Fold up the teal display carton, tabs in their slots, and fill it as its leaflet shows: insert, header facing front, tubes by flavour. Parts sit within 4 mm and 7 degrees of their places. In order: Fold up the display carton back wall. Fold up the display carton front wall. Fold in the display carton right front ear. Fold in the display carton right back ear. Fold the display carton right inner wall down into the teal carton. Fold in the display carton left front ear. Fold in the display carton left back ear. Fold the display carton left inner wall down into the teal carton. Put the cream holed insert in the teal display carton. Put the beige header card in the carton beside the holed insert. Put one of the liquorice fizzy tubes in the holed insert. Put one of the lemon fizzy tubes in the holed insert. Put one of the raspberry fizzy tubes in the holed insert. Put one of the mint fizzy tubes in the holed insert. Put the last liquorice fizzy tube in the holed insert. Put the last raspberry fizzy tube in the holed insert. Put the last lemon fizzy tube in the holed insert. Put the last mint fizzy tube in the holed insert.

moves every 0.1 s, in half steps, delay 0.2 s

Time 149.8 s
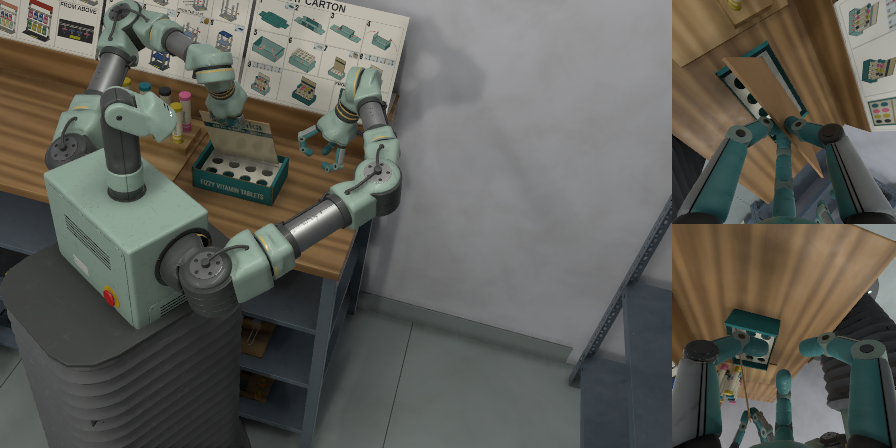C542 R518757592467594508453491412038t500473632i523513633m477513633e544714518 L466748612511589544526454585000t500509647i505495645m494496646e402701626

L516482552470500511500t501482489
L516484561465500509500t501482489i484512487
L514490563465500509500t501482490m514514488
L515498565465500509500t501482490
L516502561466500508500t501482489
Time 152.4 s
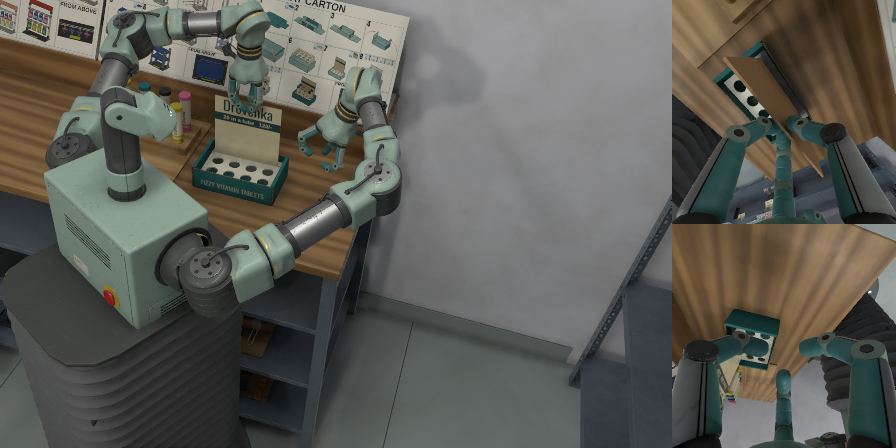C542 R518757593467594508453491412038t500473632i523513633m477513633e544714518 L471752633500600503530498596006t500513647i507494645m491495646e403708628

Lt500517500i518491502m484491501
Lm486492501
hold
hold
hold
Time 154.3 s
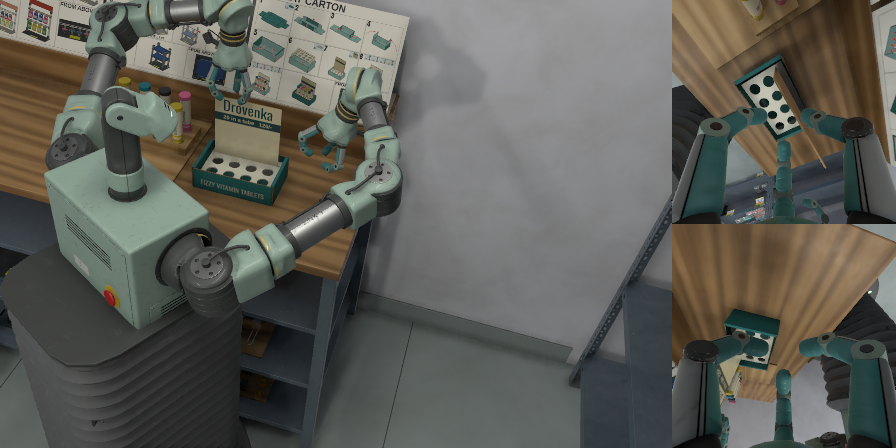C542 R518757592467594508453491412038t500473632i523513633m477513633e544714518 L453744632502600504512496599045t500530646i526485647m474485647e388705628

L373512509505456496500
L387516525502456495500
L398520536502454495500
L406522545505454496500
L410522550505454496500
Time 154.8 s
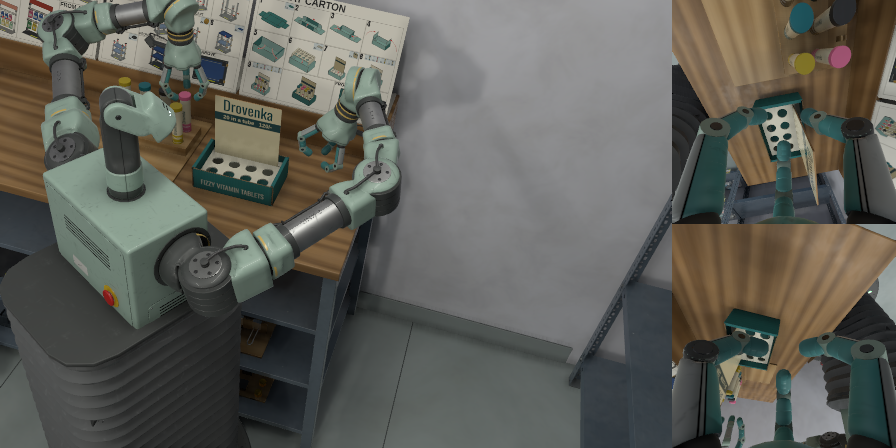C542 R518757592467594508453491412038t500473632i523513633m477513633e544714518 L427748637504600508478493597045t500530646i526485647m474485647e361713624

L413522551505454496500
L413522551504454494500
L412524549505454496500
L413522551507454495500
L421522545505458496500
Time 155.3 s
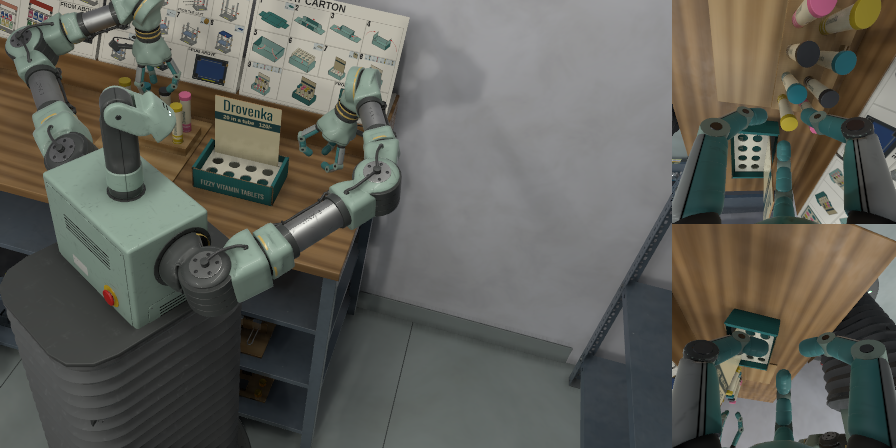C542 R518757593467594508453491412038t500473632i523513633m477513633e544714518 L407753649505599513444492583045t500530646i526485647m474485647e345722618

L433520538505464496500
L456524524503476497500
L475528513502486499500
L491520504
L497508499
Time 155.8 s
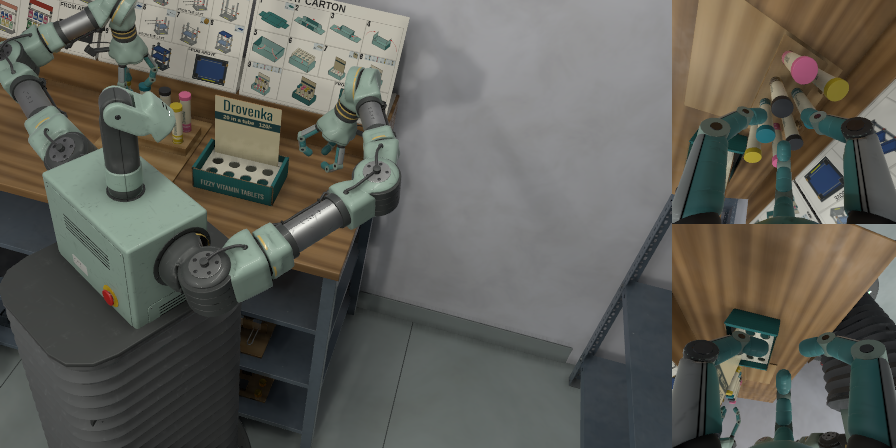C542 R518757593467594508453491412038t500473632i523513633m477513633e544714518 L395759656504599516428492569045t500530646i526485647m474485647e336728614

hold
hold
L500510496
L499526494502502499500t500496500i496502500m504503500
L499536494t500495500i496503500m505503500
L499536494i496503500m505503500
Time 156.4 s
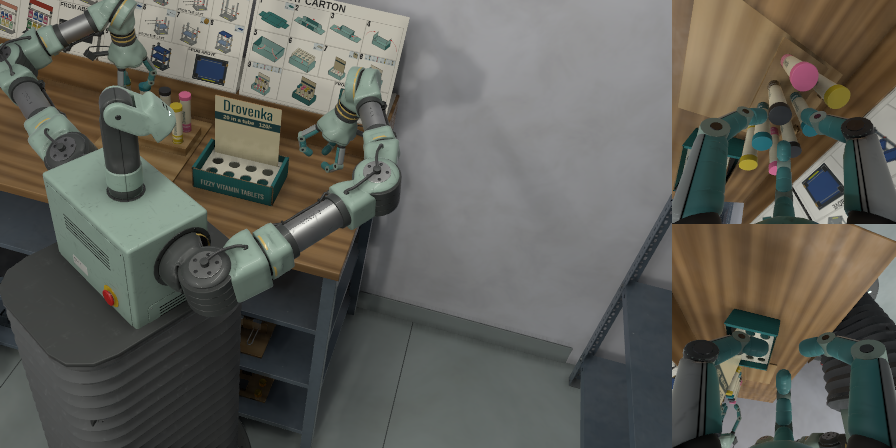C542 R518757592467594508453491412038t500473632i523513633m477513633e544714518 L395763656504599516428492569043t500530646i525485647m475485647e336729613

L500522496t500495500i495503500m505503500
Lt500495500i495503500m505503500
Lt500495500i495503500m505503500
Lt500498499i497502498m504502498
Lt500493497i490506495m511506494
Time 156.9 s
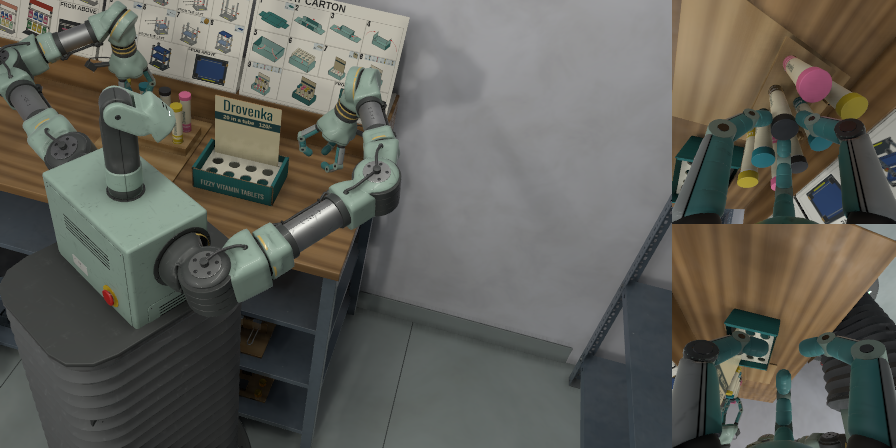C542 R518757593467594508453491412038t500473632i523513633m477513633e544714518 L395768656504599516428492569030t500523647i520489647m480489647e334730612

L499494498t500488494i484509491m517510490
L499478498t500486493i482510490m518510490
L500454496t500487494m517510491
L503424488
L508408477
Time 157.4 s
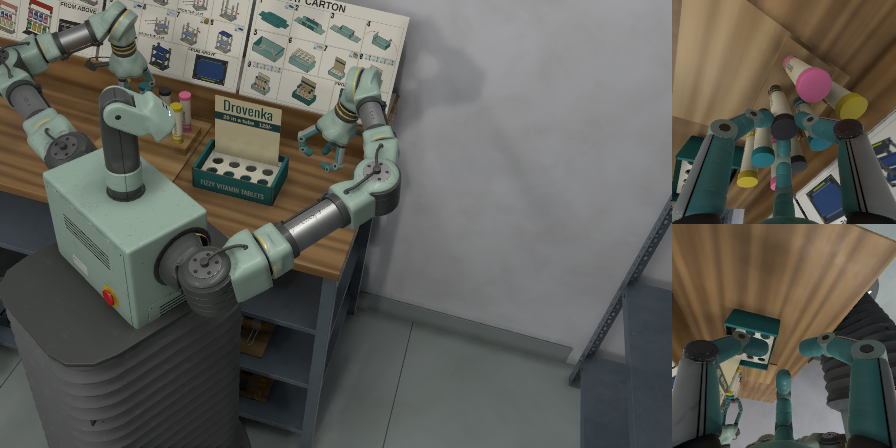C542 R518757593467594508453491412038t500473632i523513633m477513633e544714518 L395766656504599516428492569027t500522646i519490646m482489646e335730612

L516412456
L527430436
L548458425
L570478426
L590492437498498501500e560464533
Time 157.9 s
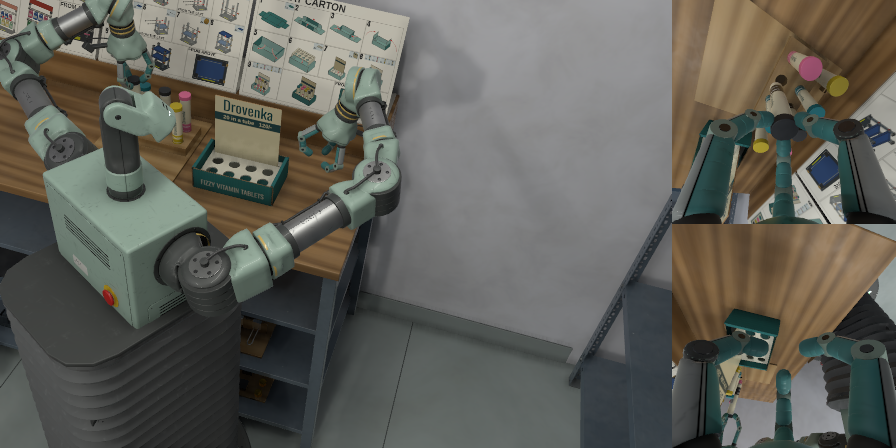C542 R518757592467594508453491412038t500473632i523513633m477513633e544714518 L399749646505598517428491569027t500522646i519490646m482489646e339724615

L597496447e571466537
L584496462
L565498469
L564498472
L573498468i482509491m516511491
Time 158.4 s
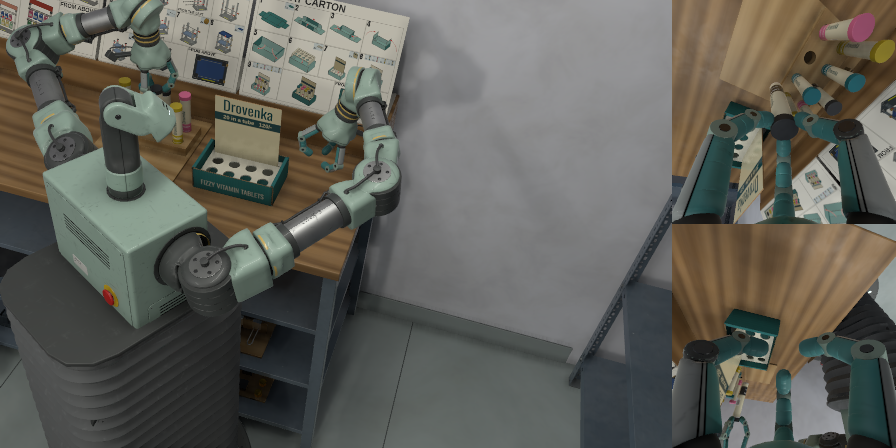C542 R518757593467594508453491412038t500473632i523513633m477513633e544714518 L417748636503599516427491568027t500522646i519490646m482489646e352718622

L574496470
L565496474
L562496477
L563496475
L561496476
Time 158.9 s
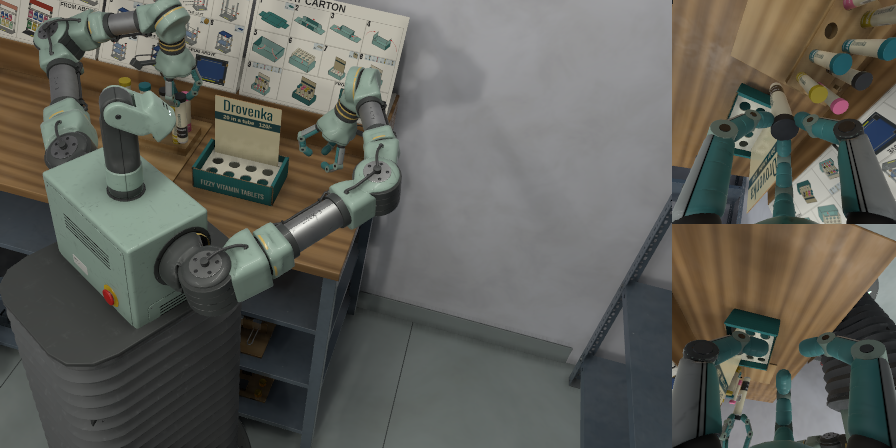C542 R518757593467594508453491412038t500473632i523513633m477513633e544714518 L433748630504599516427492568027t500522646i519489646m482490646e366715627

L558496477
L567496478
L578496475498500501500
L575496476
L564496481
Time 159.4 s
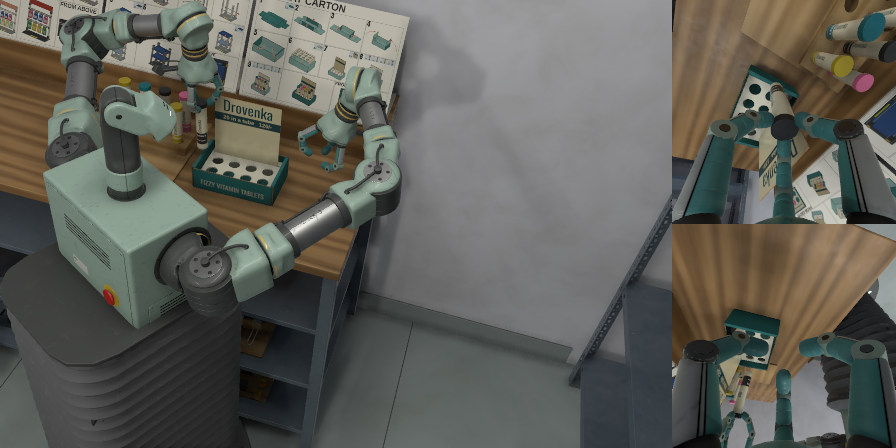C542 R518757593467594508453491412038t500473632i523513633m477513633e544714518 L448748626504599516427492568027t500522646i518489646m482490646e381713630

L558496483
L564498481
L564496481
L565496483
L577496482
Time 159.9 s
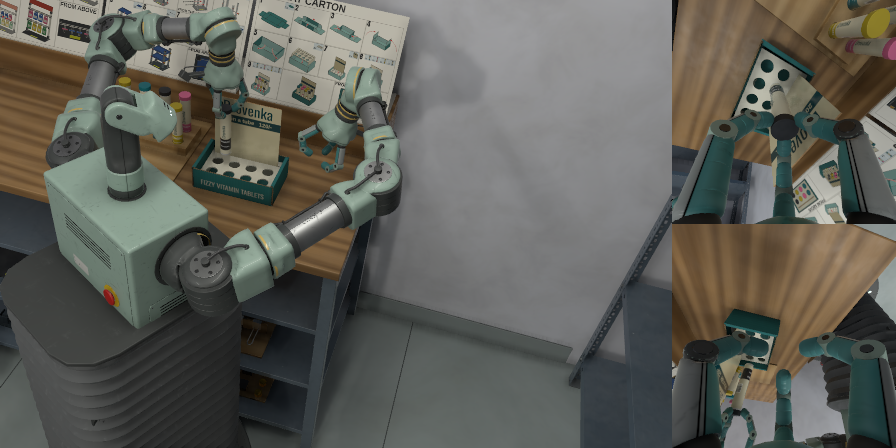C542 R518757593467594508453491412038t500473632i523513633m477513633e544714518 L462748622503599515427492568027t500522646i518489646m482490646e397712630

L595500478i484510491
L598508484
L584518492
L555532500
L531538502
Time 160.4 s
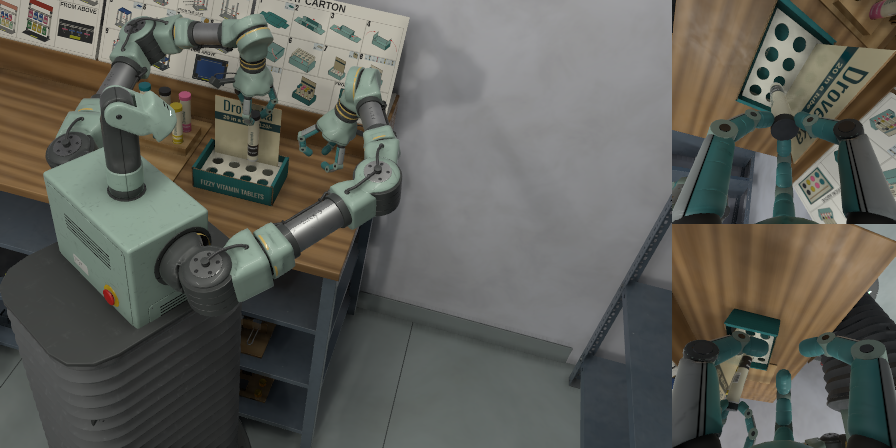C542 R518757592467594508453491412038t500473632i523513633m477513633e544714518 L481749619503599515427492568027t500522646i519490646m482490646e415711627

L511528500
L502512499
hold
hold
hold
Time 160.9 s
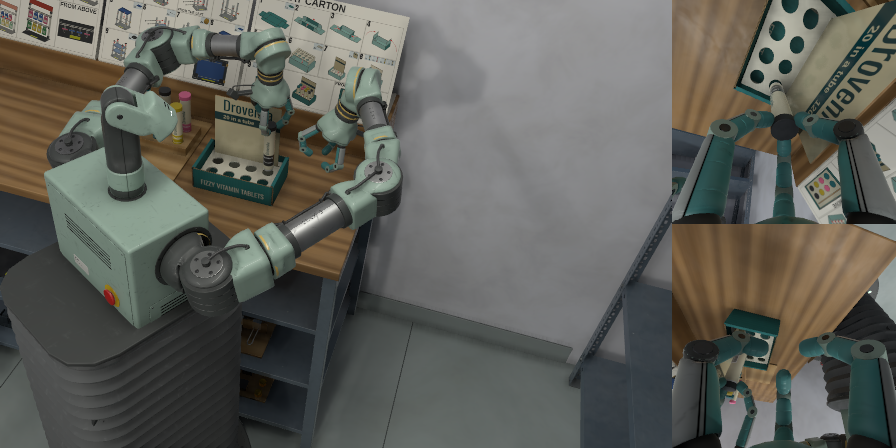C542 R518757593467594508453491412038t500473632i523513633m477513633e544714518 L487756620503599515427492568027t500522646i519490646m482490646e419715627

L501508497500498500500
L500520496498496501500
L498530496
L498532496
L496530495
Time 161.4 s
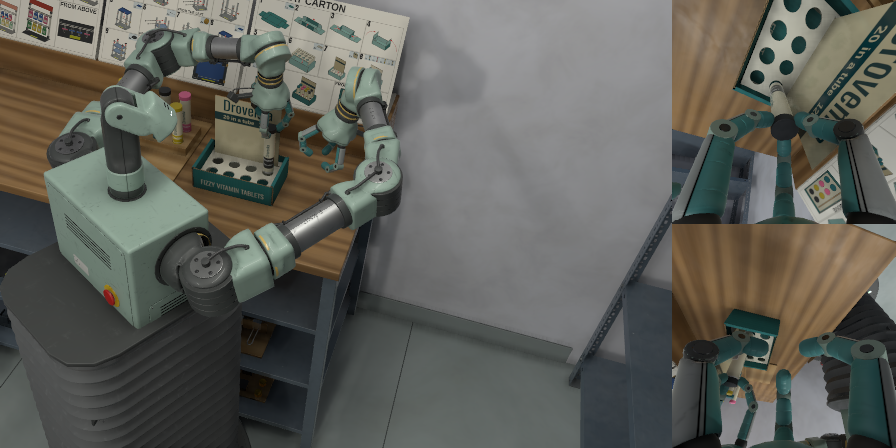C542 R518757592467594508453491412038t500473632i523513633m477513633e544714518 L487760620503599514426492567027t500522646i519490646m482490646e419717627

L495524493
L493520494
L496520495
L498524496
L501526497
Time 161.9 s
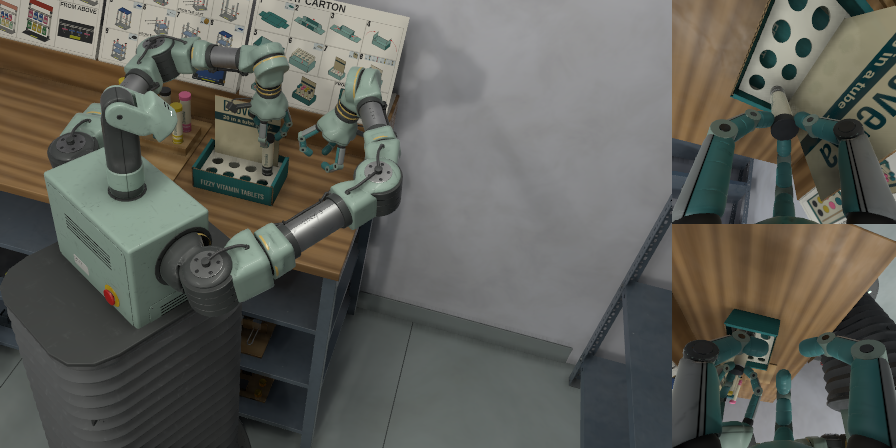C542 R518757592467594508453491412038t500473632i523513633m477513633e544714518 L486766619503599514426492567027t500522646i519490646m482490646e418722628

L502518499
hold
hold
hold
L498498496t500490496i487507494m512508494
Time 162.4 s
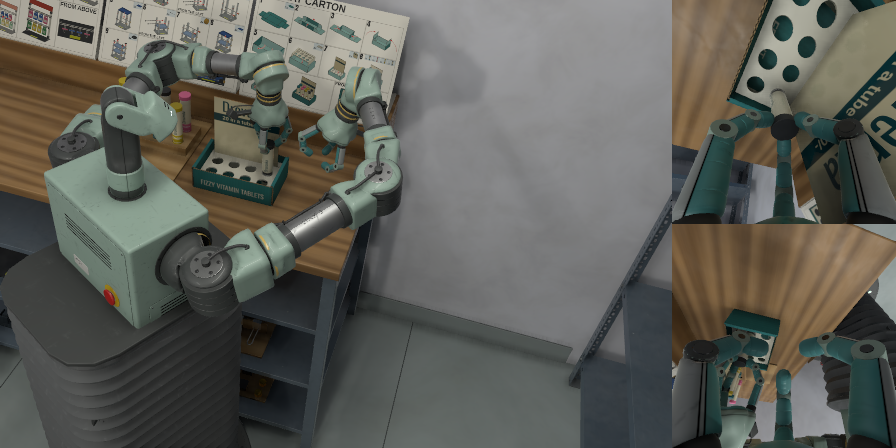C542 R518757592467594508453491412038t500473632i523513633m477513633e544714518 L486769619503599514426492567027t500522646i519489646m482490646e418725628

Lt500497498i496503498m504503498
L498496496t500501500i501500500m499500500
Lt500502500i502499500m498499500
Lt500503500i503498500m498498500
Lm498499500
Lt500501500
Lt500499500
Lt500500501m498499500
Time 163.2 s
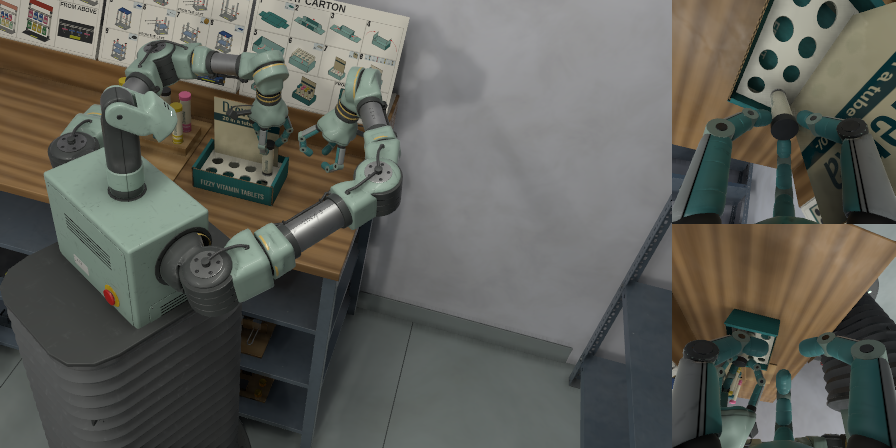C542 R518757592467594508453491412038t500473632i523513633m477513633e544714518 L486769619503599514426492567035t500526646i523488646m479488647e418725628

Lt500501500i501499500
L498494496m498499500
L498478494t500501500m499499500
L495462493
L483448490
L465448485t500503500i503498500m497498500
L439460485
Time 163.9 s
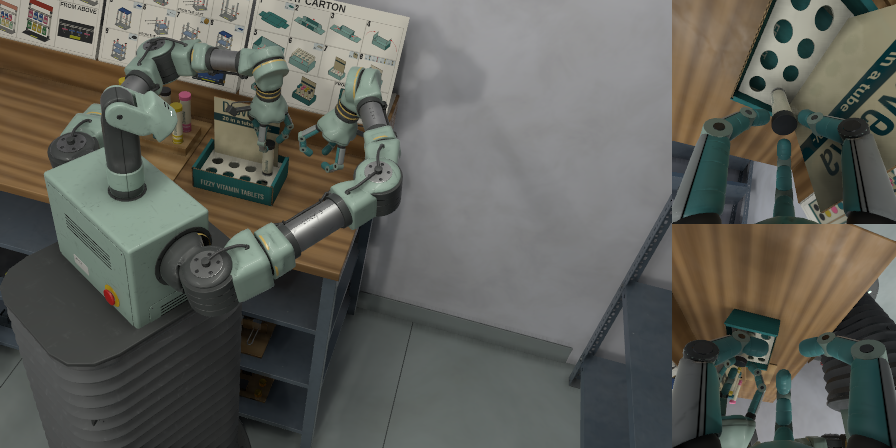C542 R518757592467594508453491412038t500473632i523513633m477513633e544714518 L485764618503599514426492567038t500527646i524487646m477487647e418721628

L422476490
L417488499500502500500
L426494506
L440498508
L449498509
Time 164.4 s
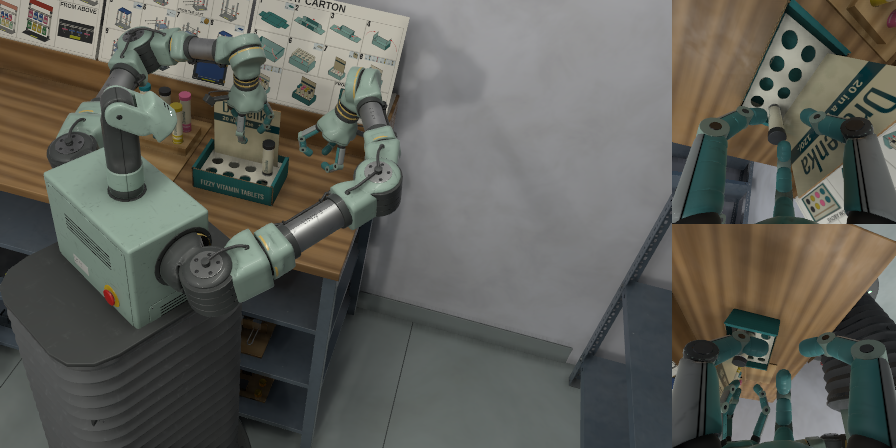C542 R518757592467594508453491412038t500473632i523513633m477513633e544714518 L470759617504599515427493568044t500530646i526485646m474485647e404718631

L451498508
L443496509
L423496514
L406496519502500499500
L408498520
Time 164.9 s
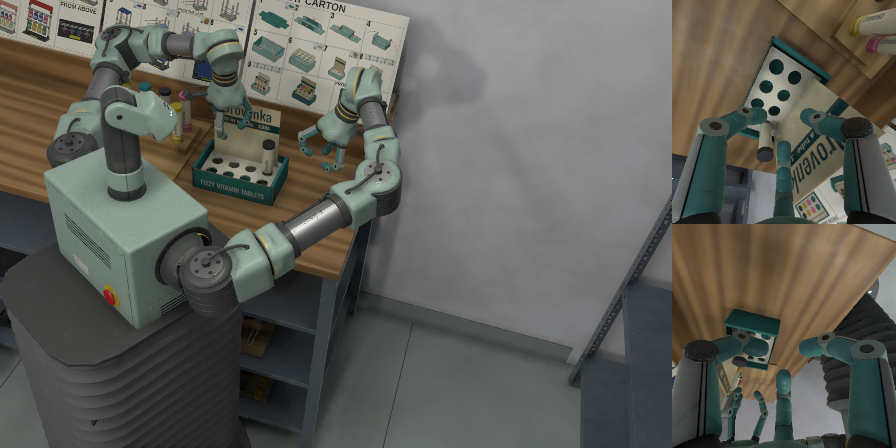C542 R518757592467594508453491412038t500473632i523513633m477513633e544714518 L457759620503599515427492568045t500530646i526485646m474485647e391719631

L426498519
L441498526
L445498535
L440498559
L432496580
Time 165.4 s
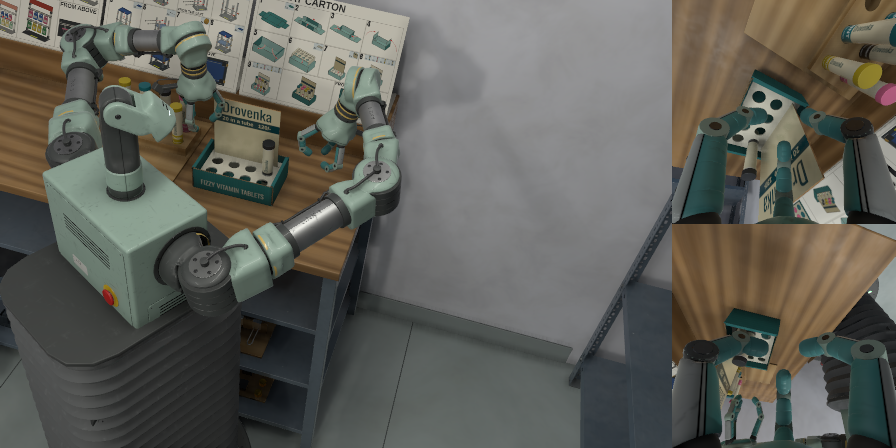C542 R518757593467594508453491412038t500473632i523513633m477513633e544714518 L440759626504599515427492568045t500530646i526485646m474485647e372721629

L430498594
L431500591502502499500
L445504574
L461506552
L481504526
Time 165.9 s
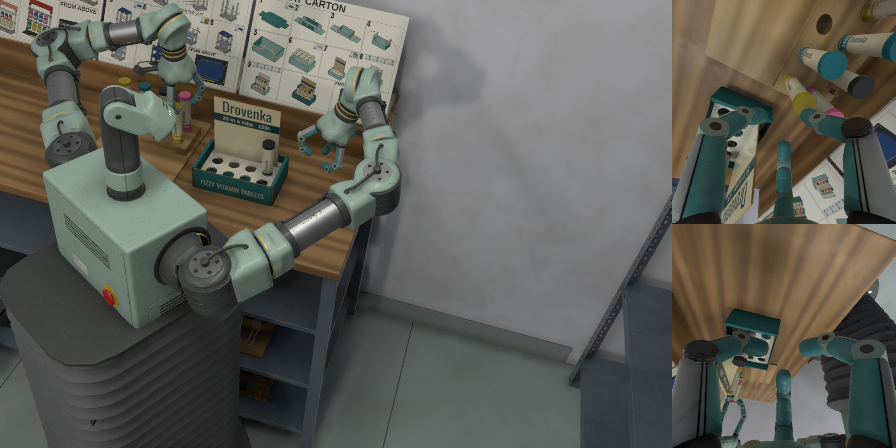C542 R517757593467594508453491412038t500473632i523513633m477513633e544714518 L425760645505599515427493569045t500530646i526485646m474485647e357723625

hold
hold
hold
L500510496
L500524496503500501500t500496500i497502500m504502500
L500536496i496502500
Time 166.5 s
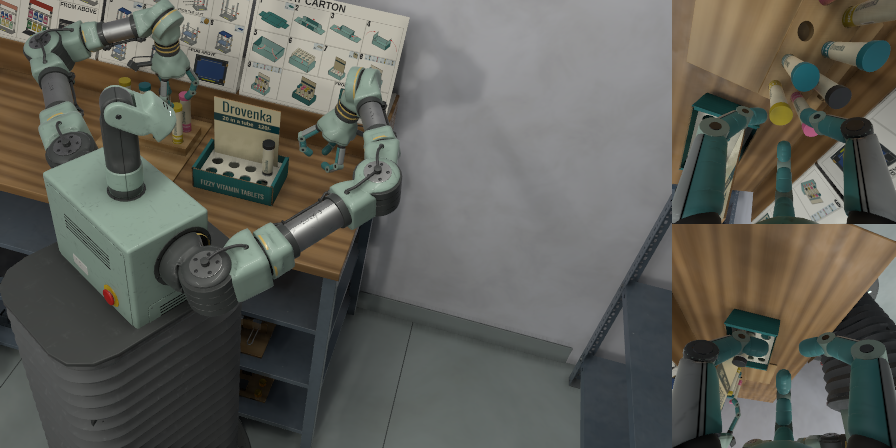C542 R518757592467594508453491412038t500473632i523513633m477513633e544714518 L423761649504599516428492569045t500530646i526485646m474485647e355724624

L501536497t500496500m504503500
L501524497t500496500i496502500m505503500
Lt500496500i496502500
Lt500496500i496502500m505502500
Lt500496500i496502500m505503500
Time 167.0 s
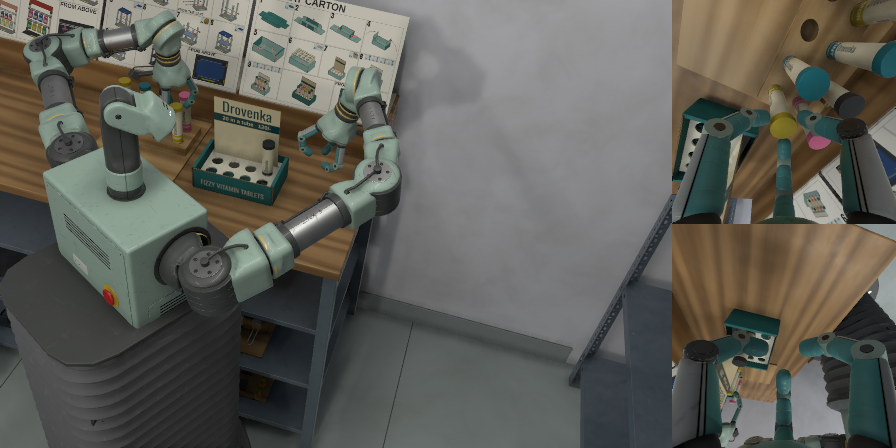C542 R518757593467594508453491412038t500473632i523513633m477513633e544714518 L423768649504599516428491569033t500524646i522487646m479488647e354727624

Lt500498499i497502499m504502498
L500494496t500493496i490506495m510506494
L501480497t500488494i484510491m516510490
L500458496t500486494i483510491m517510491
L505430491
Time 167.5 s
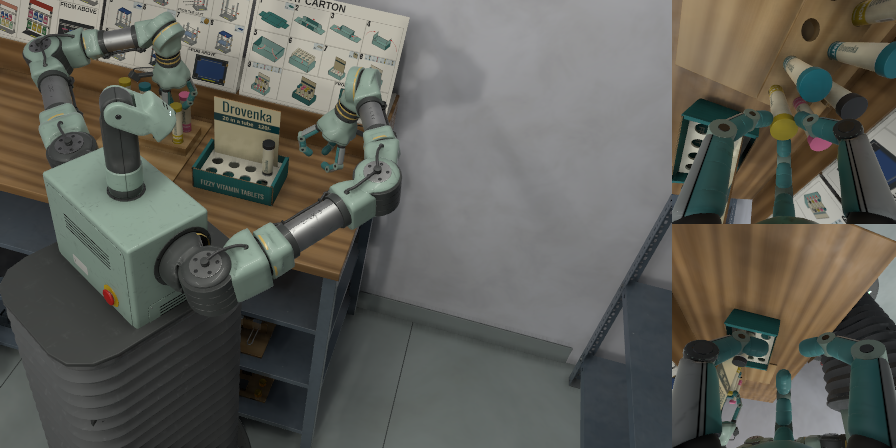C542 R518757593467594508453491412038t500473632i523513633m477513633e544714518 L423766649504599516428491568027t500522646i519489646m482490646e354727624

L511410484i483509492
L525412467
L539426450
L555454435
L561476430
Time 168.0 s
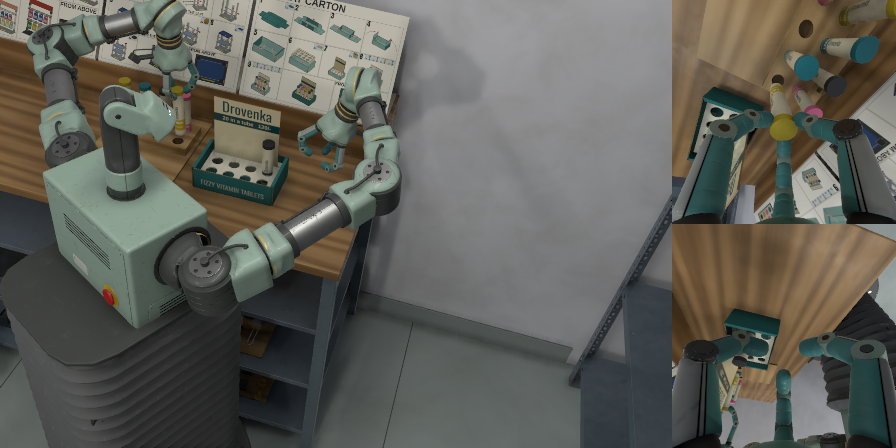C542 R518757592467594508453491412038t500473632i523513633m477513633e544714518 L427751645504599517428491568027t500521646i519489646m482489646e360719625

L555492437500498500500
L545496448
L546496450
L555496446498500501500
L570498450
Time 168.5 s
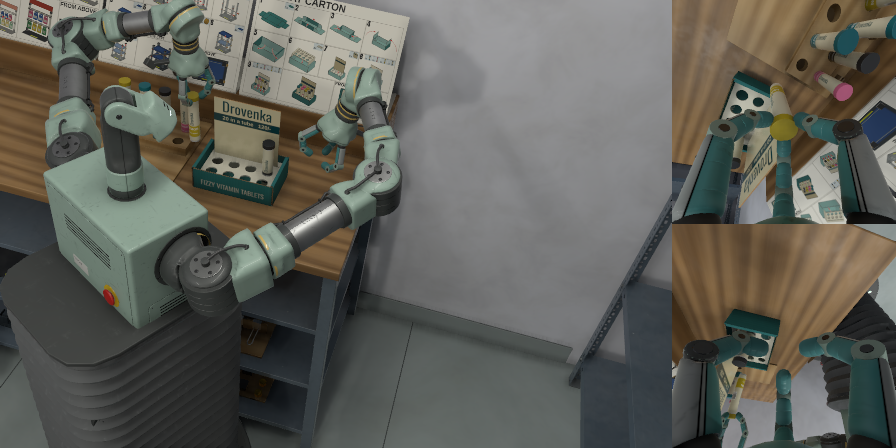C542 R518757593467594508453491412038t500473632i523513633m477513633e544714518 L440748631504599517427491568027t500521646i519489646m482489646e371715628

L578496459
L573498473
L563496479
L552496484e551484497
L550496485
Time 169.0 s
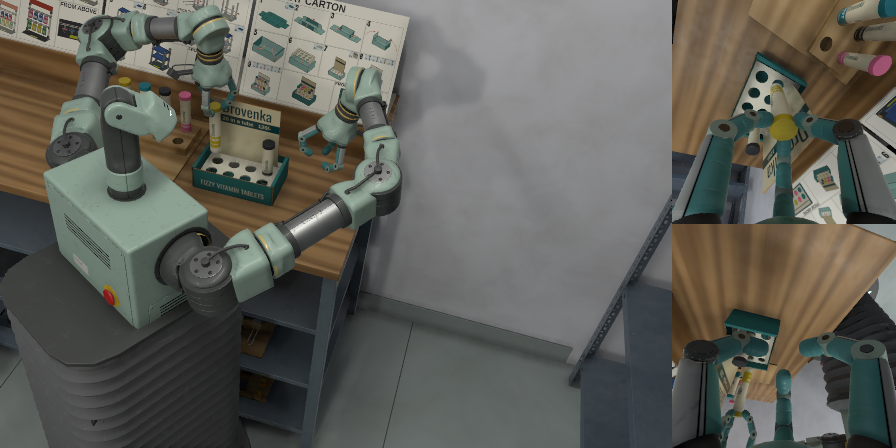C542 R518757593467594508453491412038t500473632i523513633m477513633e544714518 L454748624503599516427491568027t500521646i519489646m482489646e388714630

L559496485
L572498484
L576508489
L568520497500498500500t500488495i483510491m515511492
L546534502
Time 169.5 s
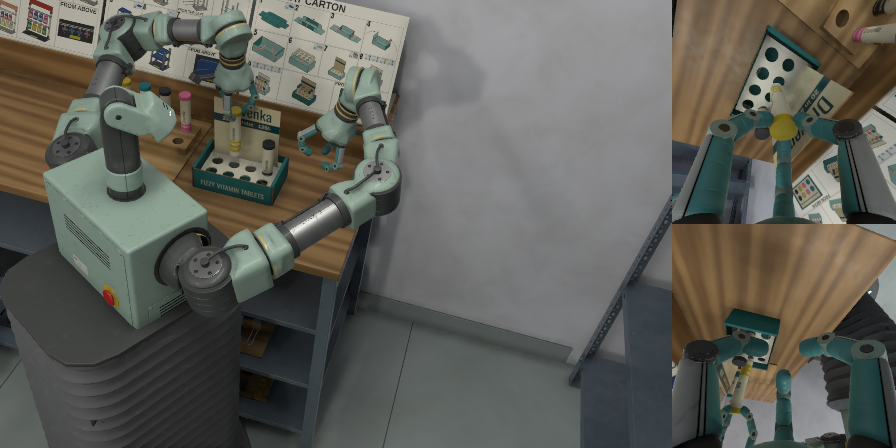C542 R518757593467594508453491412038t500473632i523513633m477513633e544714518 L468749621503599516427491568027t500521646i519489646m482489646e402711629

L525538502
L509528500
hold
hold
hold
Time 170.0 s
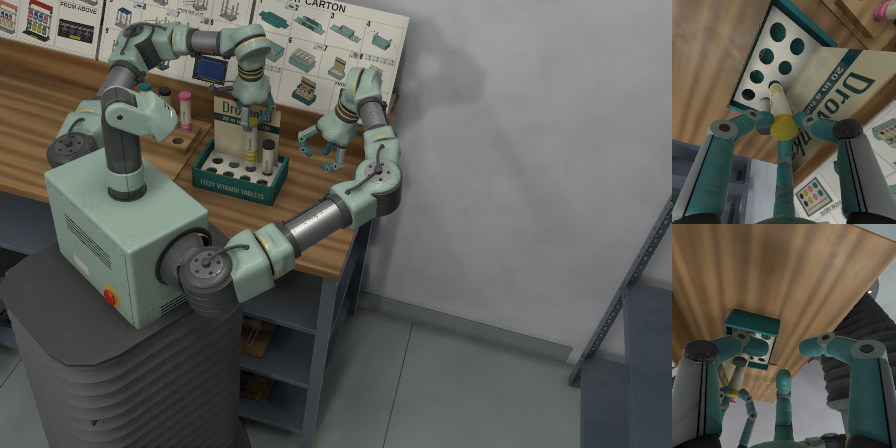C542 R518757593467594508453491412038t500473632i523513633m477513633e544714518 L475756622503599516426491567027t500521646i519489646m481490646e408715629

L501504497500502500500
L501514497499504503500
L501524497
L499528498
L499538498
L497546499
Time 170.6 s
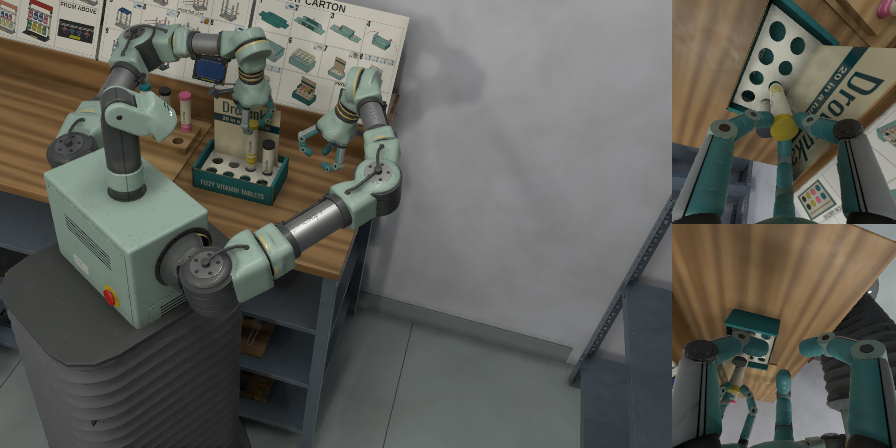C542 R518757593467594508453491412038t500473632i523513633m477513633e544714518 L475760622502599515428491568027t500521646i519489646m481490646e408718630

L498548496
L499536498500500500500t500487494i484510491m516509492
L498520496
hold
hold
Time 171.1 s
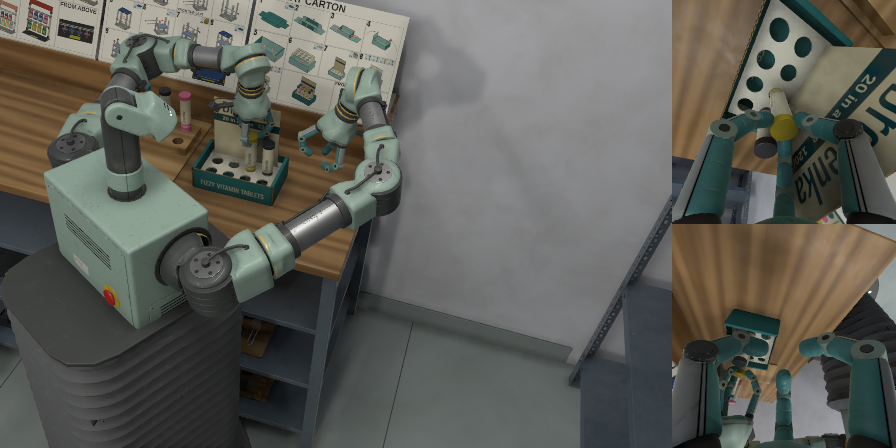C542 R518757593467594508453491412038t500473632i523513633m477513633e544714518 L475768622502599515428491569027t500521646i519489646m482490646e407724631

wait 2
Lt500490496i488507494m512507494
Lt500497498i496503498m504503498
Lt500501500i501500500m499500500
Lt500502500i502499500m498499500
Lt500503500i502498500m497498500
Li502499500
hold
Lt500501500i501499500m498499500
Li501499500
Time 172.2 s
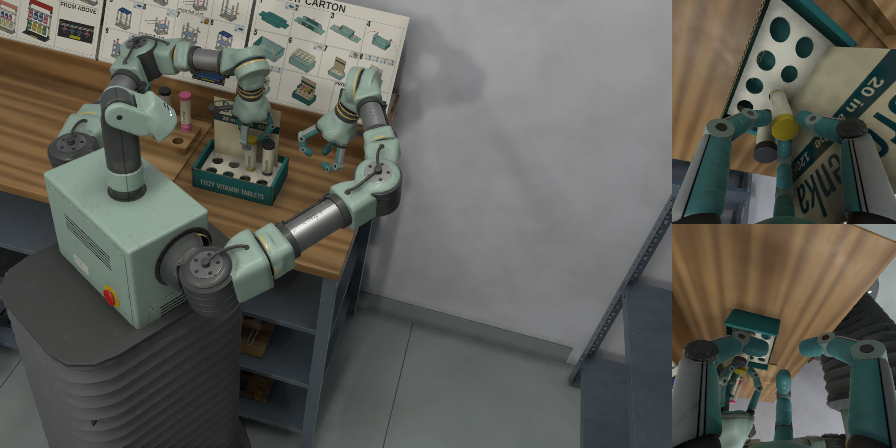C542 R518757592467594508453491412038t500473632i523513633m477513633e544714518 L475769622502599515428491569036t500526646i523487646m477488646e407724631

L500496496t500501500m499499500
L499492494
L498478494
L496460495
L483448490
L464448483t500504500i503498500m497498500
L437462481
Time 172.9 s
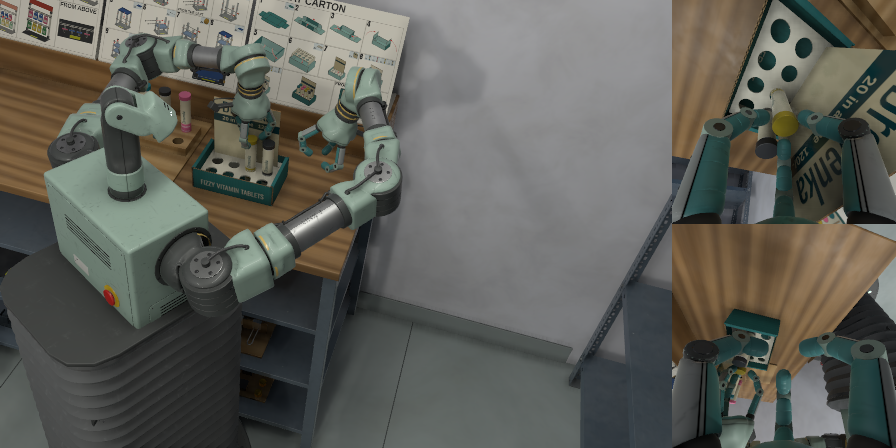C542 R518757593467594508453491412038t500473632i523513633m477513633e544714518 L475765622502599515428491569037t500527646i523487646m477487646e407721630

L419476489
L417490499
L428494505
L442498508500500500500
L449498509
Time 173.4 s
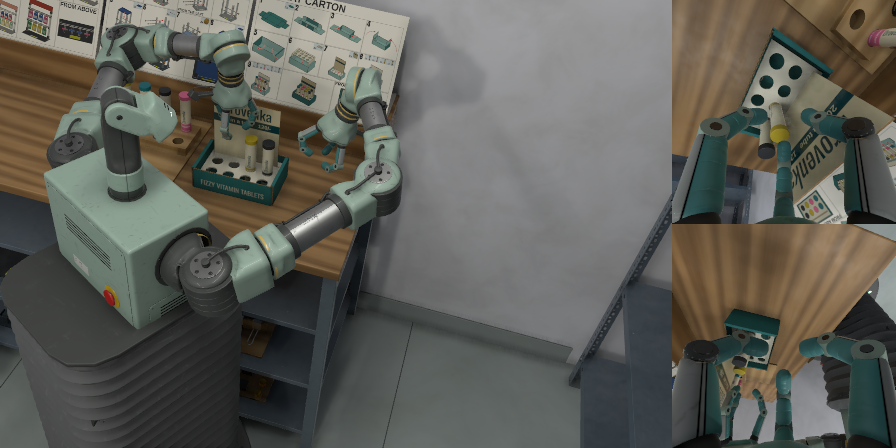C542 R518757592467594508453491412038t500473632i523513633m477513633e544714518 L460759620502599515428491568045t500531646i526485646m474485646e393718631

L446498512
L439496516500500500500
L430496524
L425496537
L430498561502500499500
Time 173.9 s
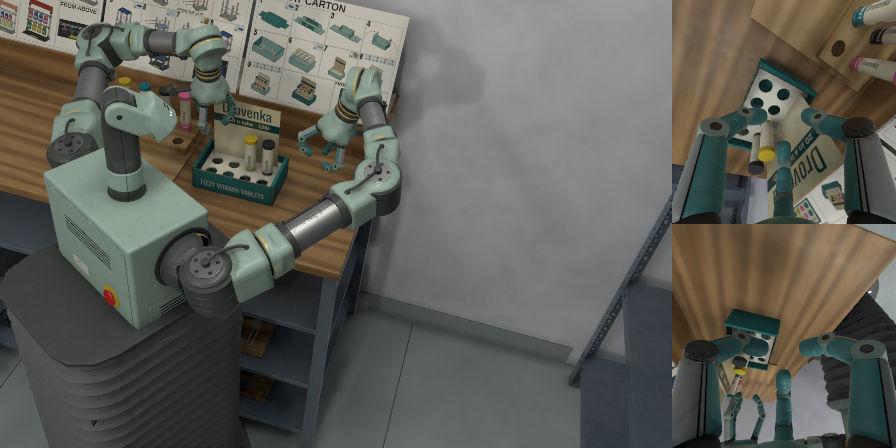C542 R518757593467594508453491412038t500473632i523513633m477513633e544714518 L447759623503599515428491569045t500531646i526485646m474485646e378720630

L442498577
L460498574
L474496561
L481496561
L479496572502500499500
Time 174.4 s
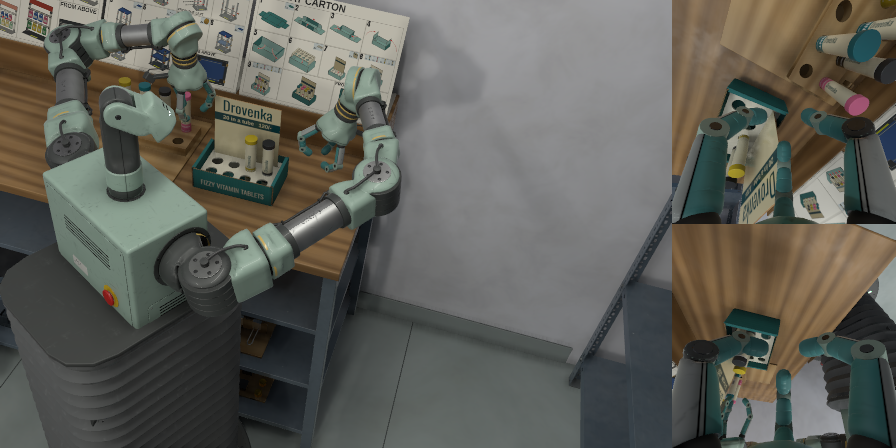C542 R517757593467594508453491412038t500473632i523513633m477513633e544714518 L434759639503599515428492569045t500531646i526485646m474485646e365721627

L472498591
L469500599
L472504586502500499500
L480506563
L490504533
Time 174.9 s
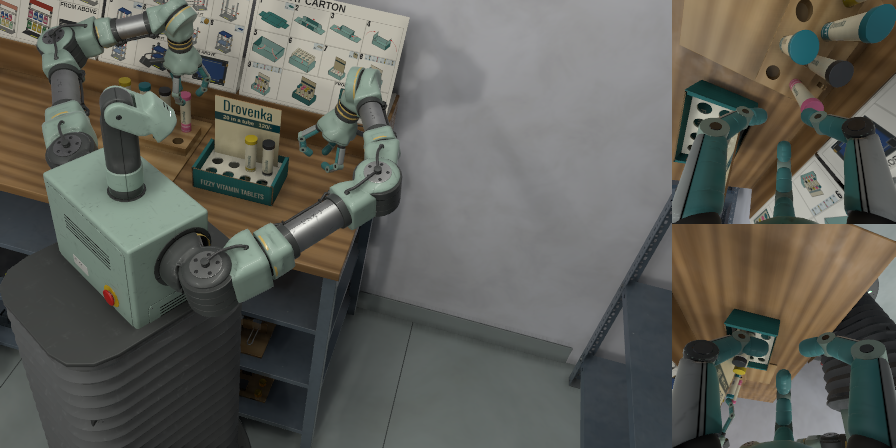C542 R518757593467594508453491412038t500473632i523513633m477513633e544714518 L428759659504599515428492569045t500531646i526485646m474485646e362722627

L496500511
hold
hold
hold
L501512497
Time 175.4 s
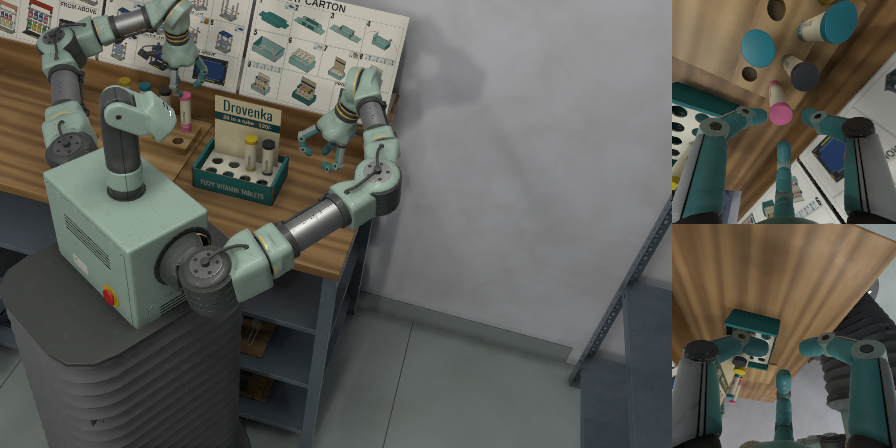C542 R518757592467594508453491412038t500473632i523513633m477513633e544714518 L426760663504599516428492569045t500531646i526485646m474485646e362722627

L501526497t500497500i497502500m503502500
L501538497i496502500m504502500
L501536497t500496500i496502500
L500524496t500496500i496502500m504502500
Li496502500m504502500
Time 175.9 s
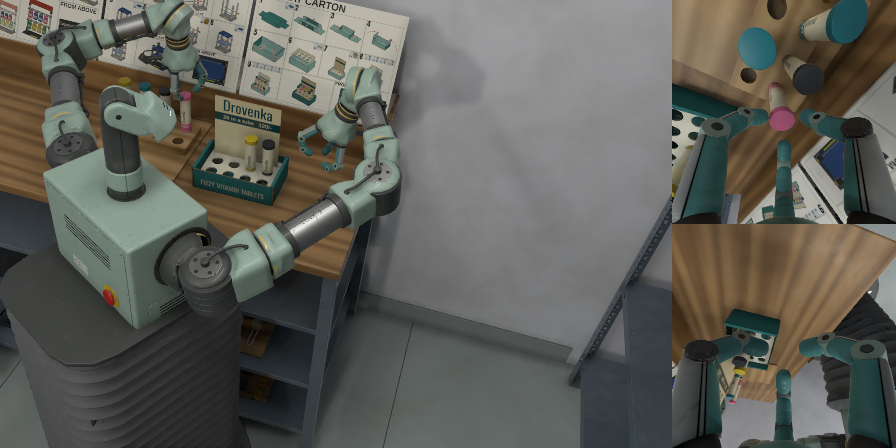C542 R518757593467594508453491412038t500473632i523513633m477513633e544714518 L427766663504599516428492569038t500527646i523486646m477487646e361725627

L498498496t500497500i496503500m504502500
Lt500496500i496503500m504502500
Li500501500m504502500
L501494497t500498499i496502498m504502498
L501478497t500493497i489507495m510506495
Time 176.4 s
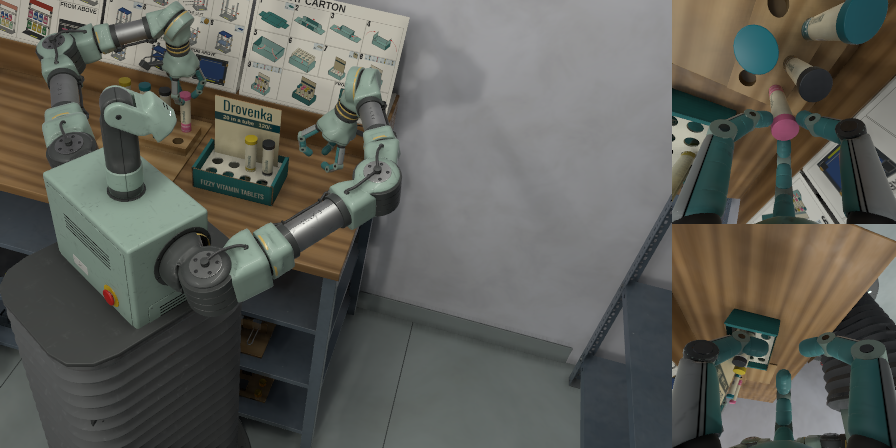C542 R518757592467594508453491412038t500473632i523513633m477513633e544714518 L426768663504599516428492569030t500523646i519489647m481489647e361726627

L500456496t500489495i483509492m515509492
L502428490t500492496i487507494m511507494
L506410480
L516412456t500490496i487507493m513508493
L523426433t500489496i485508492m514508493
